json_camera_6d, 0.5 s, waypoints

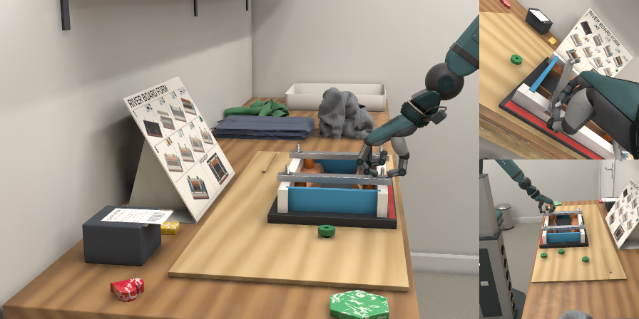R 297 40 1440, -2 98 19, -97 -7 23, 11, tips 17 26 107, 18 60 108, 7 44 68. Base. Camera 462, -1 -97 -23
{"arm": {"position": [0.297, 0.040, 1.440], "rotation": [-0.243, 0.178, -0.953, -0.970, -0.067, 0.235], "gripper": 0.011, "thumb": [0.017, 0.026, 0.107], "index": [0.018, 0.060, 0.108], "middle": [0.007, 0.044, 0.068]}, "base": [0.000, 0.000, 0.000]}

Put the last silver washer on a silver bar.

{"arm": {"position": [0.297, 0.040, 1.440], "rotation": [-0.243, 0.178, -0.954, -0.970, -0.068, 0.234], "gripper": 0.021, "thumb": [0.016, 0.021, 0.106], "index": [0.017, 0.071, 0.108], "middle": [0.007, 0.043, 0.073]}, "base": [0.000, 0.000, 0.001]}
